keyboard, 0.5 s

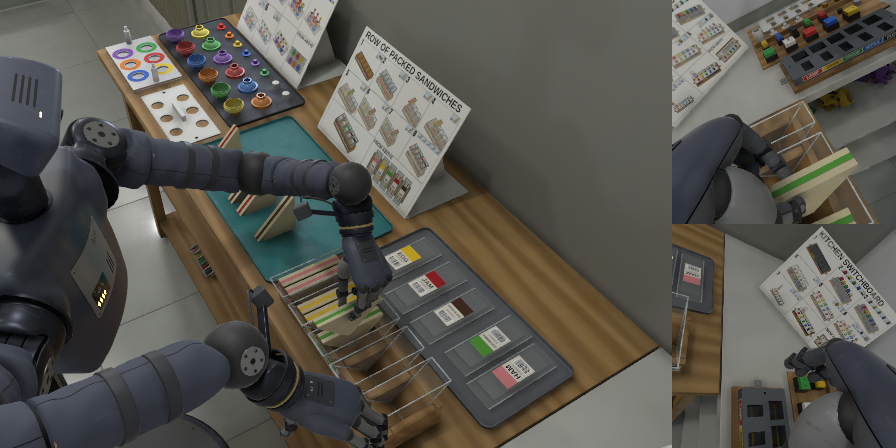R -3 808 430, 0 100 0, 100 0 1, 96, tips 15 -12 123, 21 106 124, 4 106 125, -13 107 122, -28 104 102. L 26 935 727, -22 96 -14, -52 1 86, 7, tips 16 -31 124, 16 -61 125, 6 -45 62, -10 -42 56, -22 -42 51. Base. Camera 1111, 0 71 71, 100 0 0

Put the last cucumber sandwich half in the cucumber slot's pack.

L> d1 f16 s1 i1 e1 l2 x7
